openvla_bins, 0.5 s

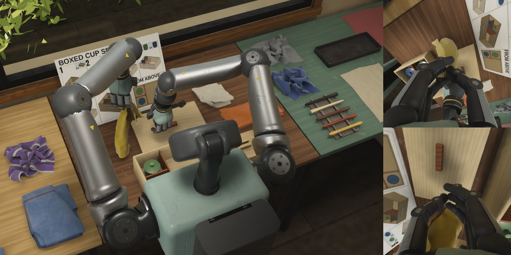R -128 -8 1863, -17 46 87, 50 80 -33, 0, tips 0 -7 145, 23 2 146, 0 8 148, -23 2 146. L -238 -84 1695, -5 62 79, 8 -78 62, 0, tips 0 7 145, 23 4 144, 0 -9 149, -23 4 145. Base. Camera 1554, 5 -62 -78

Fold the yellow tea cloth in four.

128 128 128 128 128 128 0 128 128 128 128 128 128 128 128 128 128 128 128 133 125 131 129 108 103 1 128 128 128 128 128 128 128 128 128 128 128 128 128 128 128
